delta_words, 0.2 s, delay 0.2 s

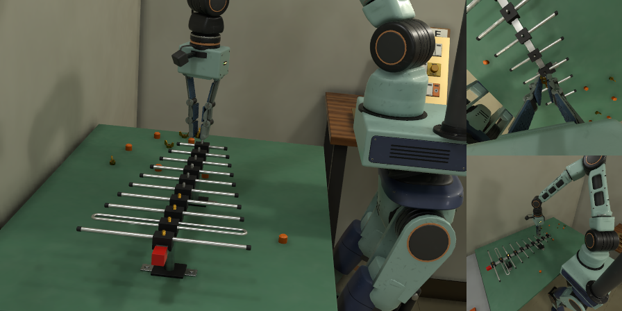R -38 473 1520, 0 100 1, -94 -1 34, 14. Base. Camera 658, 3 33 94, 100 -8 0

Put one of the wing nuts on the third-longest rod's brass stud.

R left 12 up 9 near 115 tipaway 0 close 13 B500500500
